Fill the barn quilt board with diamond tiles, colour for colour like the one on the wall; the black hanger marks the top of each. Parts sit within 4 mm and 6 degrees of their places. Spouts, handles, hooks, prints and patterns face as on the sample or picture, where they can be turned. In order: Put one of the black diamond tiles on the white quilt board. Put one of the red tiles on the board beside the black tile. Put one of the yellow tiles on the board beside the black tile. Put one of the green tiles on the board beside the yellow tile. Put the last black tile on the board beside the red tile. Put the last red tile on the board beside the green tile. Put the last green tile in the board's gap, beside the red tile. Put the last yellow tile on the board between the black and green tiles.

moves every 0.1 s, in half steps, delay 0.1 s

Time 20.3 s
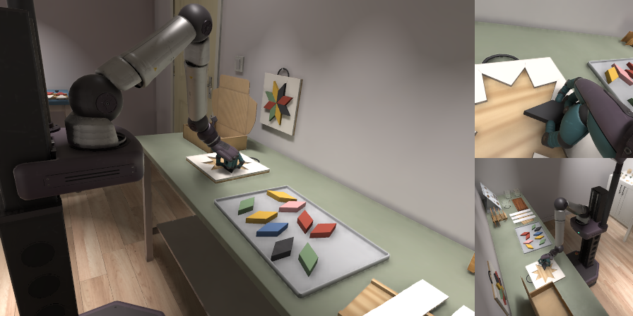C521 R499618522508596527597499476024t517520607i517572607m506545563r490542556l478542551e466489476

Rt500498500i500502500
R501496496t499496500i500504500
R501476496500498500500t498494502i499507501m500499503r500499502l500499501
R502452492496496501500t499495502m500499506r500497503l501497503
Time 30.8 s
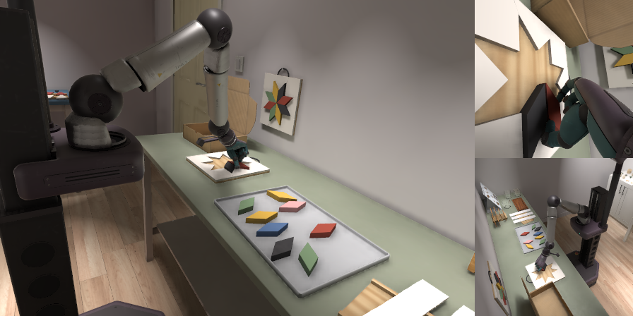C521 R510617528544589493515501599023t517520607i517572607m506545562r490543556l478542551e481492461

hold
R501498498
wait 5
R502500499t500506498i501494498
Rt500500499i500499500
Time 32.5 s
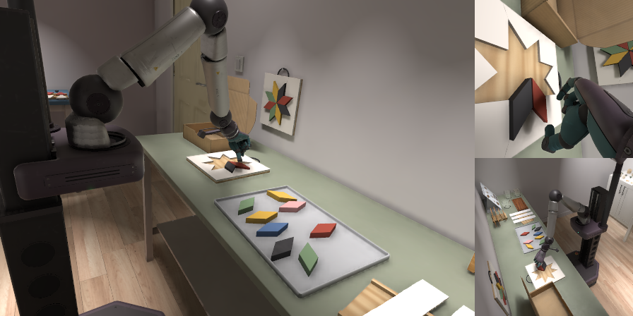C521 R512606522545589494514500599032t515514608i516579608m506544570r490541561l479539556e478484455

R522474359500494500500m500500503r500500504
R524488353500494500500r500500502
R526494351500494500500l501500502e523506336
R525496349
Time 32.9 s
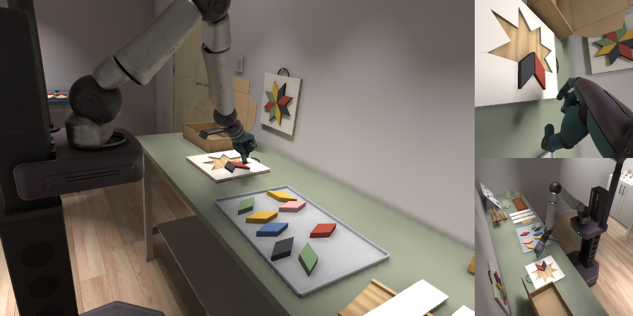C521 R516601500545589495510500599032t516515608i516579608m506544574r490540566l478539557e480478433

R525498349500494500500
R525498349501494498500l500500501
R525500349501494498500
R525500349501494498500
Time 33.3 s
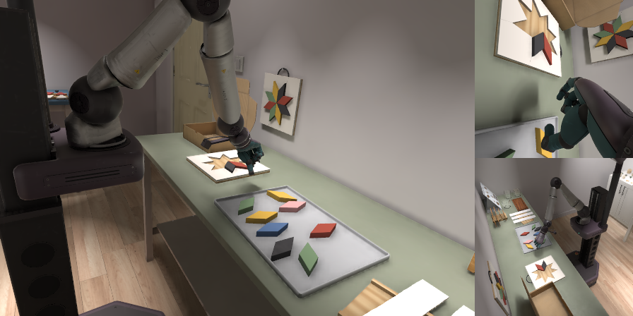C521 R520601479546589497507500600032t516515608i516579608m506544574r490540566l479539559e481481406

R527502350
R527506350500496500500
R526516353500496500500
R524526361501494498500
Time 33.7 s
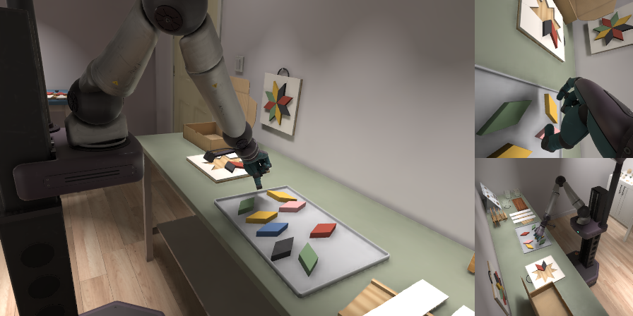C521 R524601456546589498504500600032t516515608i516579608m506544574r490540566l479539559e473489377

R518538387
R511544418501496498500
R505534454
R502520480
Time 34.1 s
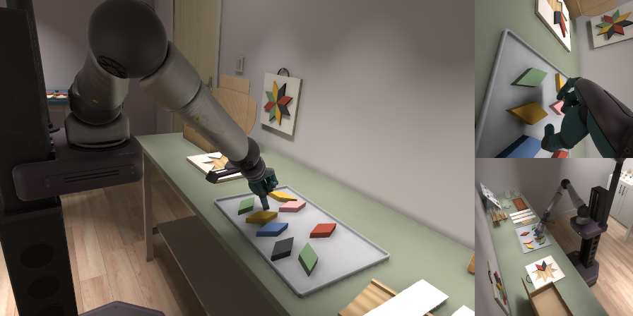C521 R527607435547588500501499600032t516515608i516579608m506544574r490540566l479539559e462504356

R500506494
hold
hold
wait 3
R497500503
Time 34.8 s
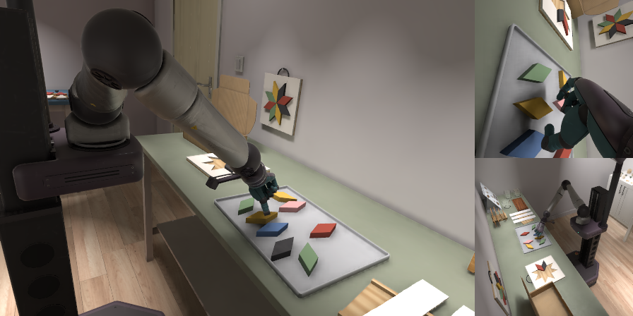C521 R528609433547588500501499600032t516515608i516579608m506544574r490540566l479539559e461508353

hold
hold
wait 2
R495510503
R491522504
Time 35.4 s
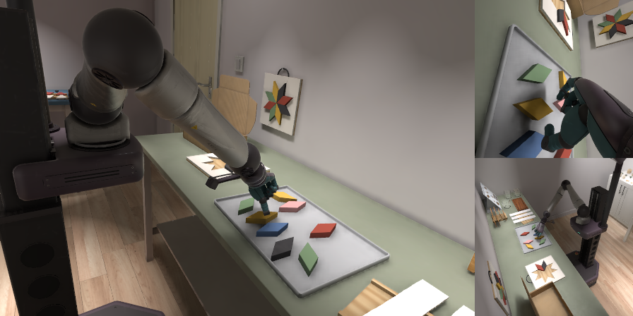C521 R528609434547588500501499600032t516515608i516579608m506544574r490540566l479539559e461508354

R488534505
R491540504
R493538502
R496532501
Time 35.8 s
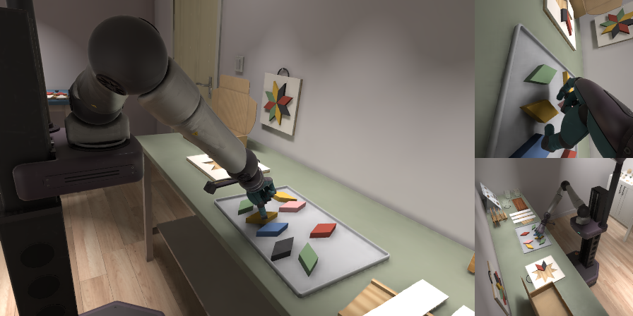C521 R526614434547588500501499600032t516515608i516579608m506544574r490540566l479539559e463510354

hold
R498508501
hold
Rt500504498i501495499
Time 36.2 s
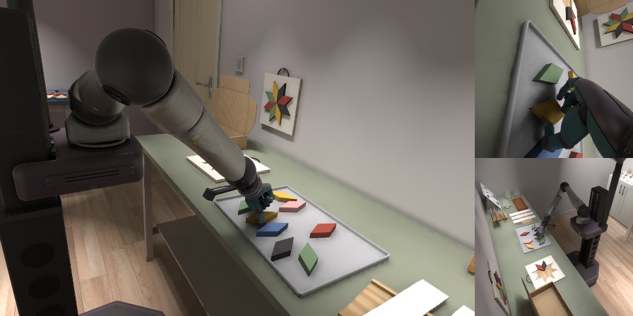C521 R526618434547588500501499600032t516515608i516579608m506544574r490540566l479539559e464513354

hold
Rt500504498
Rt501505500i501495500
Rt501504500i501495500
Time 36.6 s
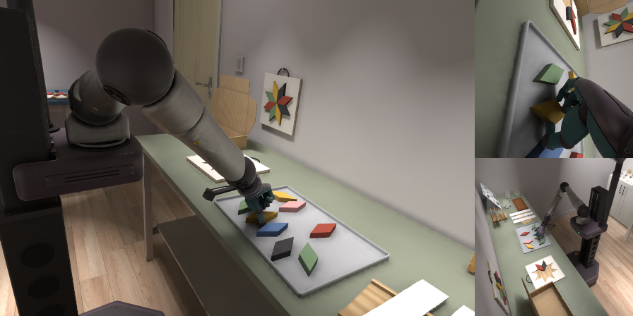C521 R526618434547588500501499600026t516518606i517575608m506544574r490540566l479539559e464513354

Rt500499500i500499500
Rt500503499i500496498m500500499r500500499l500500499
Rt500508498i501492497m500500497r500500497l501500497
R498496499t501511497i502490496
R498474501500498500500m500500497r500500497l501501497
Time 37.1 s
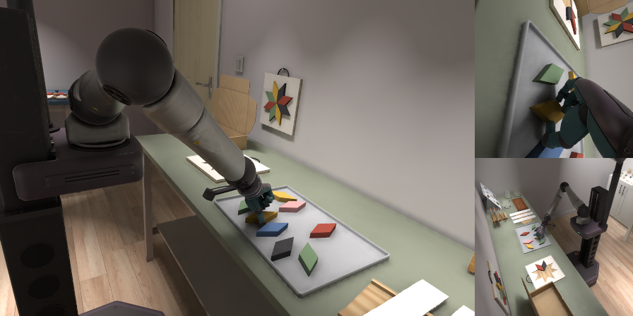C521 R526618434547588500501499600024t516520606i517572607m506544573r490540565l478539559e464513354

R496448507500496500500t501512497i501489496m500500497r500500497l501500498
R487420532500490500500m500500497l500500498
R474410561500484500500m500500497r500500497l500500498
R458422596500480500500m500500497l500500498
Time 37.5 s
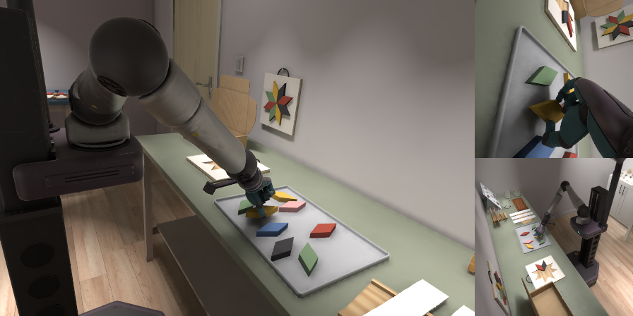C521 R526612435547588501499499600023t517521607i517572607m506544569r490540561l479539555e462509354

R446446620500478500500m500500497r500501497l500501498
R441472633500478500500
R439488638500478500500m500500497r500501498l500501498
R436496640500478500500
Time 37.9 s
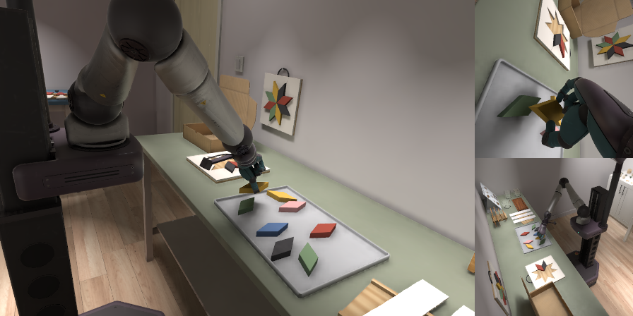C521 R518601453546588506488499599023t517521607i517572607m506544565r490541558l479540552e467498364

R436498640500478500500
R436498640500478500500m500501499r499501499l500501499
R437498638500478500500
R437498638500478500500
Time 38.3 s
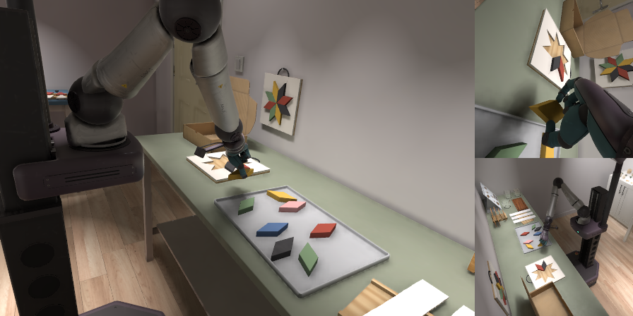C521 R509601475545588512476500597023t517521607i517572607m506544563r490541557l478541551e479490384

R439498638501478498500r500502499e539486638
R438500640502478499500e533494639
R439508638502478501500e526502639
R438522634500478500500e526516639
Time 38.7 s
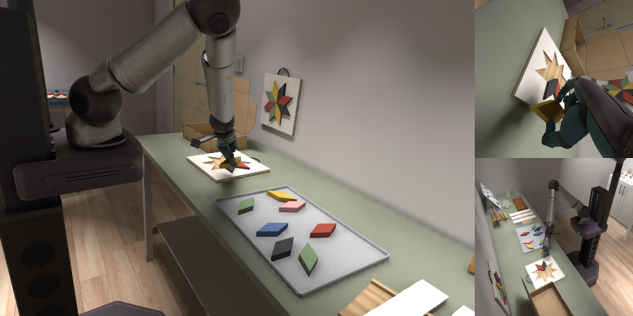C521 R499601498544588517464500593023t517521607i517572607m506545562r490543556l478542550e486487407

R443536625500478500500e527532631
R455548599500480500500
R468552568502482501500
R482540534502488501500
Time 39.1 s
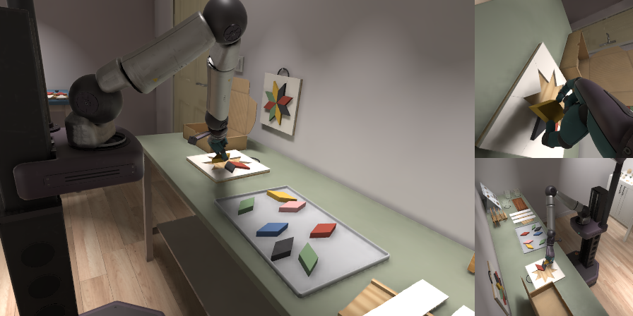C521 R490606519541588522453500588023t517521607i517572607m506545562r490543556l478542550e490491429

R492522514
hold
hold
hold
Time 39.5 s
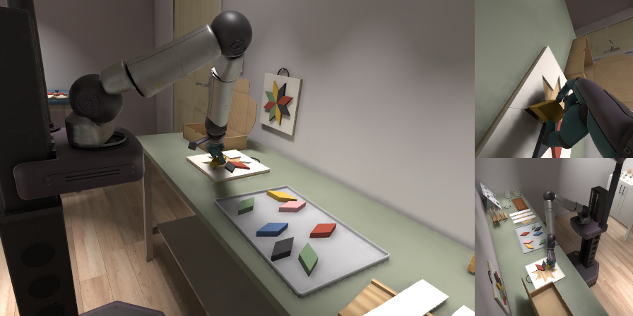C521 R488611524540588525448499586023t517521607i517572607m506545562r490543556l478542550e493496433

hold
hold
R499498498
R499498496
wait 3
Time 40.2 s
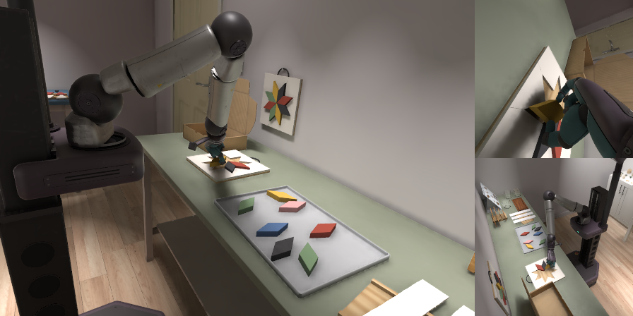C521 R488611524539588525448499586023t517521607i517572607m506545562r490543556l478542550e493497433

hold
R504506501498496499500
R507514506496494499500
R511518512496494499500
R510518515
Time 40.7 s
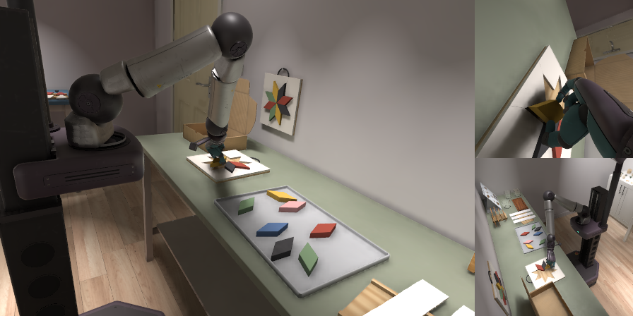C521 R489612524539589525447500585023t517521607i517572607m506545562r490543556l478542550e494497433

R507516512
R503516505
R499514498
R495512490
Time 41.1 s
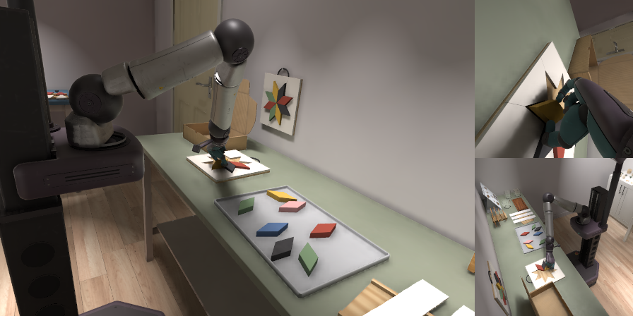C521 R490615526539589524446501584023t517521607i517572607m506545562r490543556l478542550e495500435

hold
hold
Rt500512496i502489497
hold
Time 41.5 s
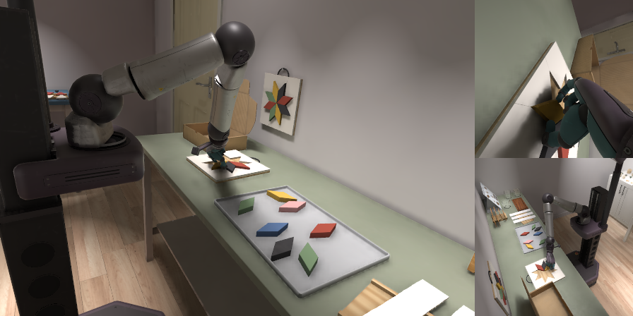C521 R489617525539589524446501584023t517521607i517572607m506545562r490543556l478542550e496501435

hold
R499500498t500506498i501494498
Rt501500500i499500500
Rt500497500i499502499
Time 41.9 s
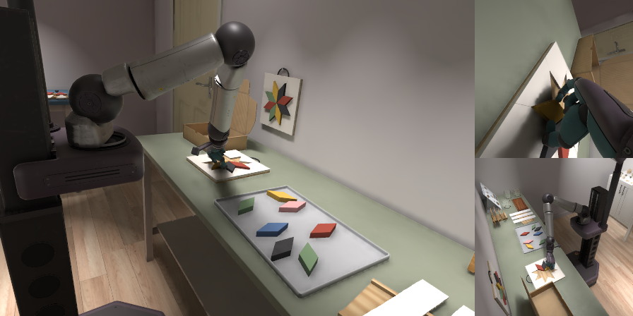C521 R489617525539589524446501584023t516521607i517573608m506545562r490543556l478542550e496501435

R499496498t499496501i499504500
R499476498t497494502i499505501m500499503r500499502l500499501
R502452492t499496501m500499507r500496504l501498505
R511426470m500498507r500499505l500499504
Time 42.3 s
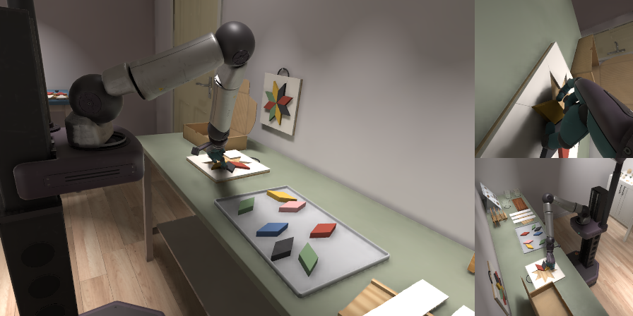C521 R489616525539589524446501584029t515517608i516577608m506545563r490543556l478542551e495501435

R519416441m500499507r500499503l501498504
R531426409500498500500m500500505r500501504l500499504
R537448386l501499504
R544472371m500501502r500501503l500501503
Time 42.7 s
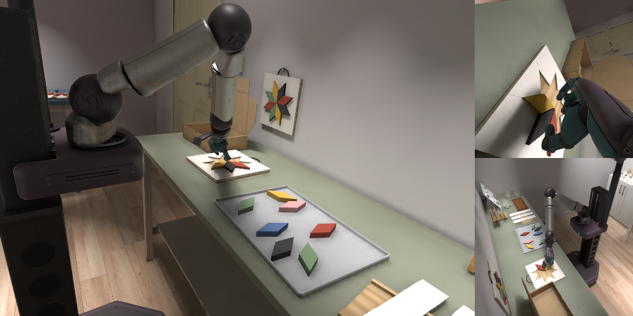C521 R491606520539589524446501584031t515515608i516579609m506543571r490541561l478539555e492493423

R547486368502498501500r500500502l501500502
R547494366l500500501
R548498364r500499501
R546498363r500499501
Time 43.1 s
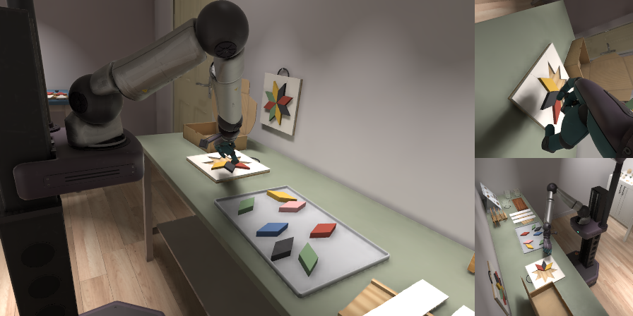C521 R499601497539589525445500583032t515515608i516579609m506544574r490541565l479539559e489498395

R546500363500498500500e434552360
R546502363
R547508366
R546518370
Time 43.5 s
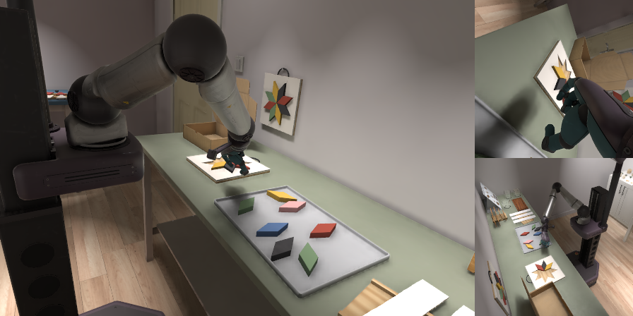C521 R507601475539588526444500583032t515515608i516579609m506544574r490541566l478539559e480507371

R542530377500498500500
R533540401
R523544429
R511532462500500500500
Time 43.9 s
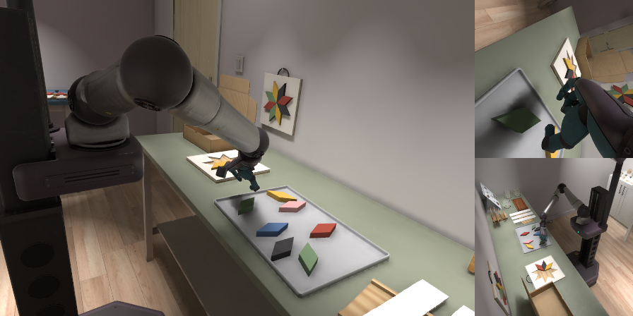C521 R513604457538588527443500582032t515515608i516579609m506544574r490541566l478539559e469516356

R505518483
hold
hold
hold
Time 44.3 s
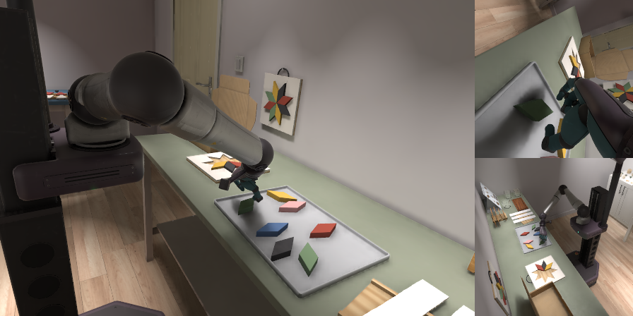C521 R516609450538588527443499582032t515515608i516579609m506544574r490541566l478539559e468520354

hold
hold
R497500503
hold
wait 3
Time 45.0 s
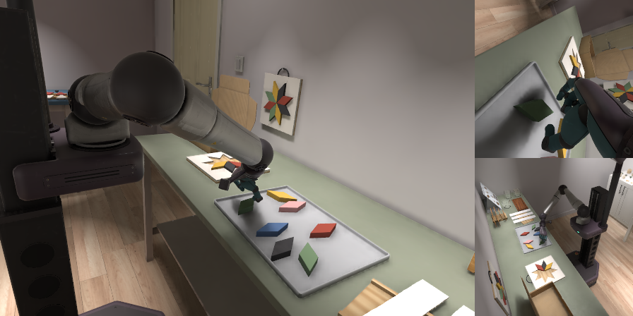C521 R516609451538588527443499582032t515515608i516579609m506544574r490541566l478539559e468520354

R494518500
R492536498
R492548498
R494546498
R496532499
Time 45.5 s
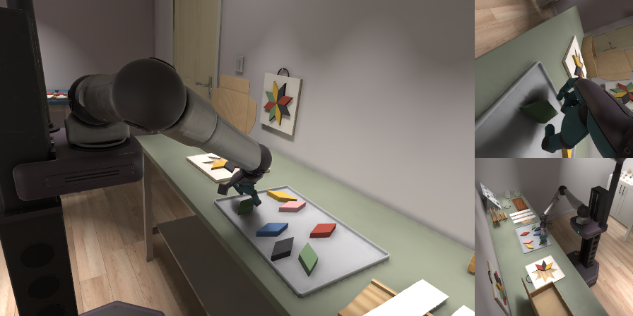C521 R515613450538588527443499582032t515515608i516579609m506544574r490541566l478539559e469523354

hold
hold
Rt501504499i501495499
R499500502t501505499
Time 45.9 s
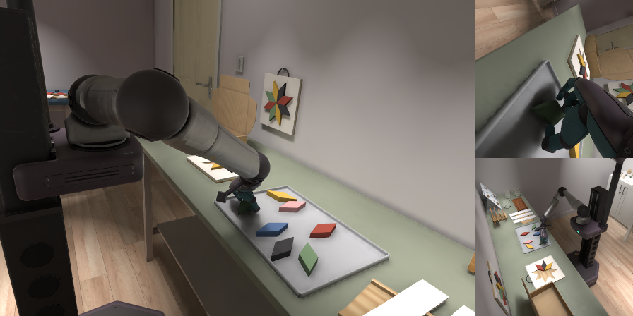C521 R515618450538588527443499582032t515515608i516579609m506544574r490541566l478539559e470526354

hold
Rt501504499i501495499
Rt501504500i501495500
Rt500501499i500498499
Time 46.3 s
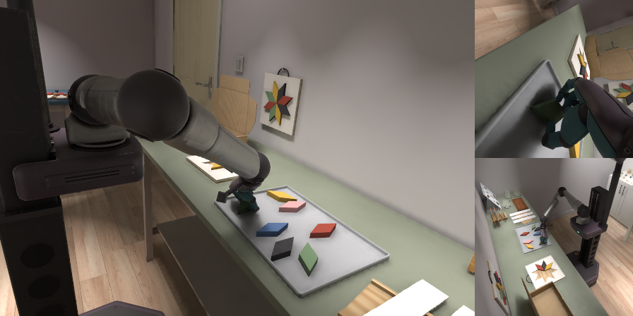C521 R515618450538588527443499582024t516519607i517573608m506544574r490541566l478539559e470526354

Rt500505499i501495498m500500498r500500498l501500498
Rt500509497i501491496m500500497r500500497
R498494499t500510497i501490496m500500497l501501497
R498476501500502500500t501511497i502488496m500500497r500500497
R496452505500506500500m500500497r500500497l501500498
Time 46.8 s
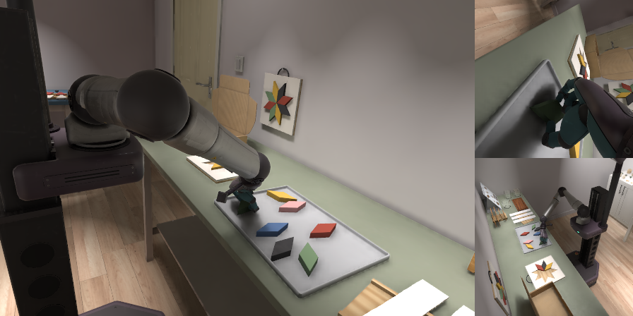C521 R515618450538588527443499582023t516520606i517572607m506544572r490541563l479539558e470526354

R486426527500514500500m500500497l500500498
R476412553500524500500m500500497r500500497l500500498
R462422587500528500500
R451442611500532500500m500500497r500501497l500501498
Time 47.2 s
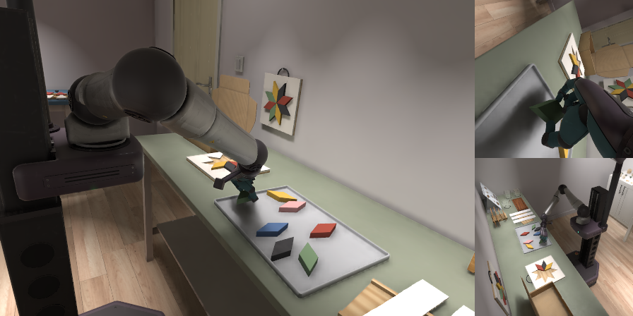C521 R514608453540588524449499586023t517520606i517572607m506544568r490540560l479540555e469516356

R444468627500532500500
R443484633502534499500m500500497l500501498
R442494635502534499500m500501498r499501499
R442496635502534499500
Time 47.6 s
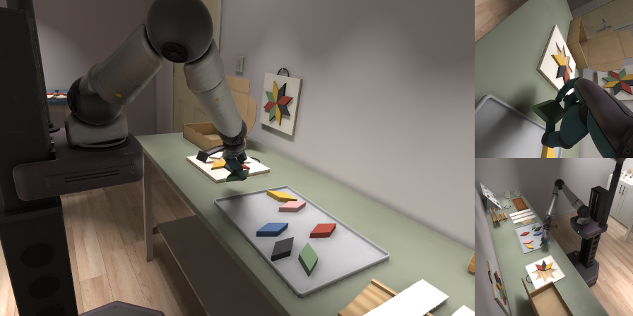C521 R506601472543589516465500594023t517520606i517572607m506544564r490541557l479541552e477496375

R443496633501534498500e519414741
R442496635501532498500r500501499l500501499
R444496634501532498500
R442498635501532498500
